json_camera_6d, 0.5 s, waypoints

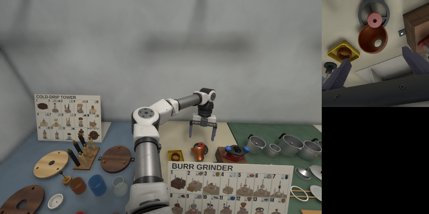R 214 157 736, -4 96 28, 97 11 -22, 102. Base. Camera 1483, 0 -80 -60
{"arm": {"position": [0.214, 0.157, 0.736], "rotation": [0.237, -0.266, 0.934, 0.971, 0.107, -0.215], "gripper": 0.102}, "base": [0.000, 0.000, 0.000]}

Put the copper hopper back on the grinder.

{"arm": {"position": [0.210, 0.180, 0.766], "rotation": [-0.018, -0.233, 0.972, 1.000, -0.013, 0.016], "gripper": 0.102}, "base": [0.000, 0.000, 0.000]}
